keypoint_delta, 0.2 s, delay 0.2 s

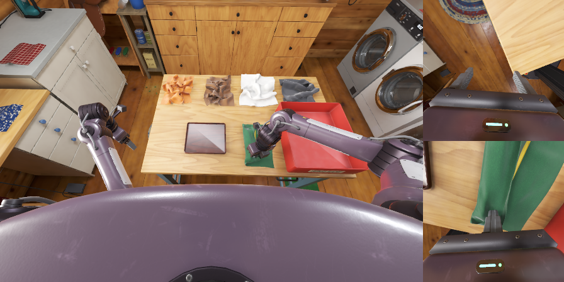R 219 707 279, 0 100 0, 94 0 34, 0. L -394 622 311, 0 100 -1, 84 -1 -54, 92. Base. Head 0 63. Camera 736, 0 89 45, 100 0 0

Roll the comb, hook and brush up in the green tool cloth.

R510510483500499499500499499 L501500500 B500500500
